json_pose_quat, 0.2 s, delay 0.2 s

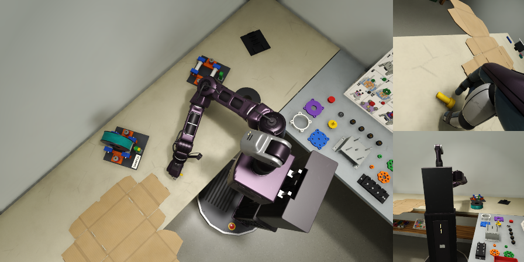R 331 114 22, 7 1 -100, -9 100 0, 19, tips 13 18 105, 13 61 105, 5 37 62, -9 34 55, -18 33 50. Base. Camera 150 225 1305, 15 -25 -96, -86 -50 -1
{"arm": {"position": [0.331, 0.114, 0.022], "rotation": [0.035, -0.045, 0.998, 0.001], "gripper": 0.019, "thumb": [0.013, 0.018, 0.105], "index": [0.013, 0.061, 0.105], "middle": [0.005, 0.037, 0.062], "ring": [-0.009, 0.034, 0.055], "little": [-0.018, 0.033, 0.050]}, "base": [0.000, 0.000, 0.000]}

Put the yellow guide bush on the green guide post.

{"arm": {"position": [0.333, 0.114, 0.022], "rotation": [-0.002, -0.045, 0.999, 0.000], "gripper": 0.018}}
